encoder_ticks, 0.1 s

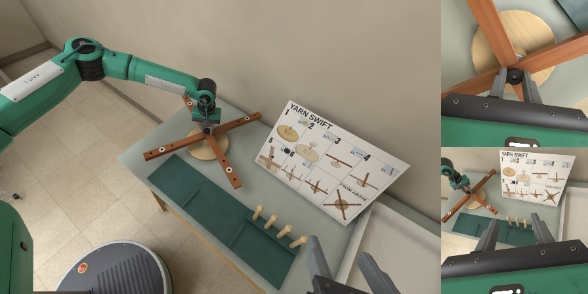R joints 70 36 -20 104 -104 99 3, 638 -228 492, 54 54 -64, 71 -70 0, 56. L joints 93 41 -111 73 -81 73 -94, 704 333 99, -1 -1 -100, -83 56 0, 27. Torso joints 606. Base. Camera 477 -186 779, 29 50 -82, 89 -46 4
2846,2462,1819,3226,866,3169,2084,56,3110,2512,783,2875,1128,2874,979,27,606,0,0,2048

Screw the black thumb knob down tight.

2845,2462,1819,3227,866,3169,2084,56,3100,2516,800,2879,1112,2878,654,0,607,0,0,2048
